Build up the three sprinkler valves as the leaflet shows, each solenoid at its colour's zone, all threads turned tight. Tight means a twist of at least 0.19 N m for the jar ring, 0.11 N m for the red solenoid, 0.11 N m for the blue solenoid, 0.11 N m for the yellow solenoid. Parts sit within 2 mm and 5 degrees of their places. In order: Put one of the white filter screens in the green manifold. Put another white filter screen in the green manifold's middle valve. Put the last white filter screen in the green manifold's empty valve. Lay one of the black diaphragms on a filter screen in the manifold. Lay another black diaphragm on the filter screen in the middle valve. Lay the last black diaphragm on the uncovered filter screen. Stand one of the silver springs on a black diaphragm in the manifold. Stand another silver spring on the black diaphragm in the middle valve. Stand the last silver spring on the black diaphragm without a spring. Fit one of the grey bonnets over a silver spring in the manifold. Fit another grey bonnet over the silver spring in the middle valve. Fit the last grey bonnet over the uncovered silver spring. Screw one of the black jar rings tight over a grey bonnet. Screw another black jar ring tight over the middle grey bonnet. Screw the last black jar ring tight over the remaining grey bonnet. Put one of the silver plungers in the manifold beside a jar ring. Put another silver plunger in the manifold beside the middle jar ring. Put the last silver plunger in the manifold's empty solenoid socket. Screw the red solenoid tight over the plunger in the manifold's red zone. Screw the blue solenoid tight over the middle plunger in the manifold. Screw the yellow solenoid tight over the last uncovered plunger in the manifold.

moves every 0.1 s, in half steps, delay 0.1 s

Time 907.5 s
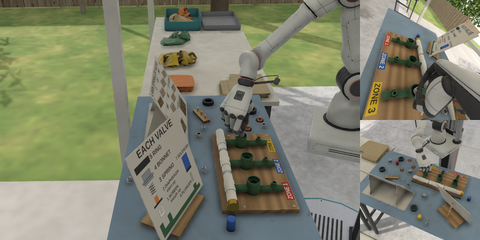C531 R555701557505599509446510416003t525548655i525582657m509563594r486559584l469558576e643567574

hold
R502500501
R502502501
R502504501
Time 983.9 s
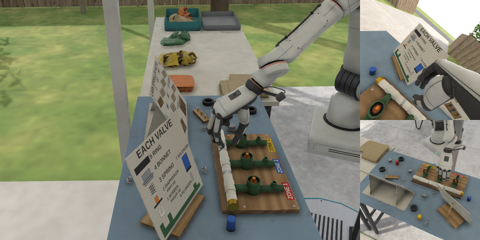C531 R534674503496600498401496486028t521542677i533591678m509591678r486557594l470555585e649566561

R463508531503562499500
R463514531503562499500
R466520530504562497500
R466530530504560497500
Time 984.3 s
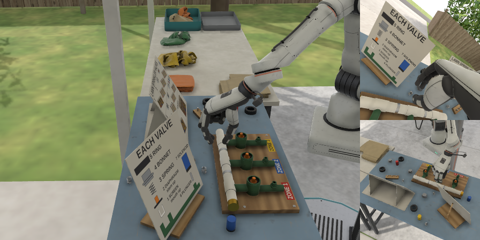C531 R526676510497600498405498530028t521542677i533591678m509591678r486557594l470555585e640569555

R468540529503556499500
R472556527503552499500
R478570523503542499500
R485580517503528499500
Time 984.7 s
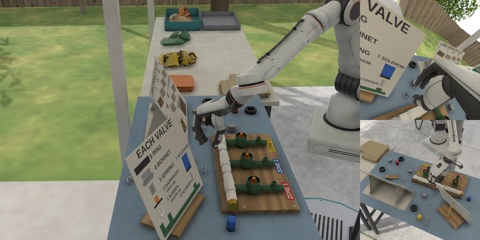C531 R519684516498600499426499567028t521542677i533591678m509591678r486557594l470555585e627576547

R493578510500516500500
R497566505500508500500
R501552503500504500500
R502536501
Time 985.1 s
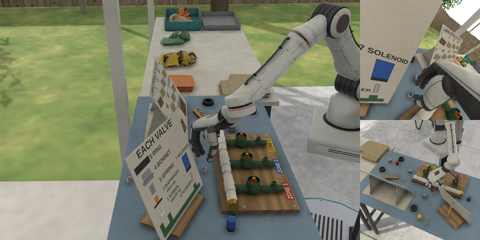C531 R516701518499600500437500578028t521542677i533591678m509591678r486557594l470555585e618584542

R504524502
R504510502
R502502501
hold
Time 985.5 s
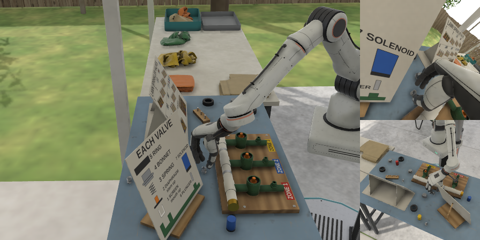C531 R516707518499600500437500578028t521542677i533591678m509591678r486557594l470555585e615586541

hold
R502508501
R502520501
R502526501
R502522501
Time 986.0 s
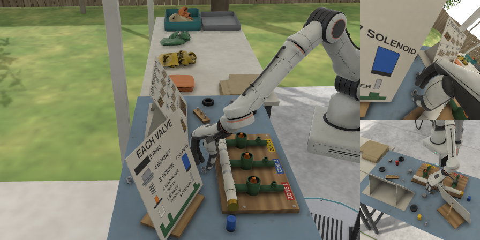C531 R516709518499600500437500578028t521542677i533591678m509591678r486557594l470555585e614587540

R502516501
R502510501499500502500
R504506502
hold
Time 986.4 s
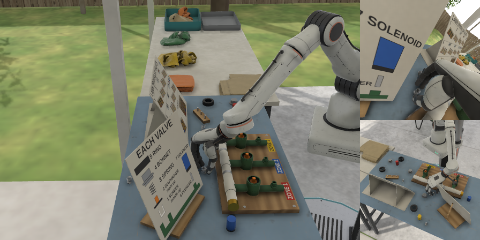C531 R515713518499600500437500578028t521542677i533591678m509591678r486557594l470555585e613589539

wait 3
Rt500504500i500497500m500497500
Rt500506500i500495500m500495500
hold
Rt500505500i500495500m500495500
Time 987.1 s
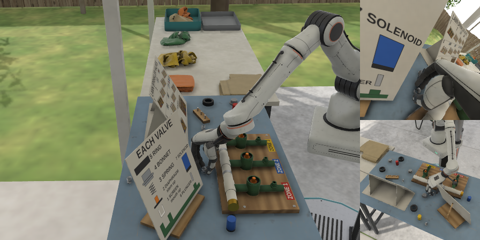C531 R516714518499600500437500578022t521545677i533588678m509588678r486557594l470555585e613589539

Rt500505500i500495500m500495500
Rt500505500i500495500m500495500
Rt500501500i500495500m499500500
Rt500502499i500499499m499499499
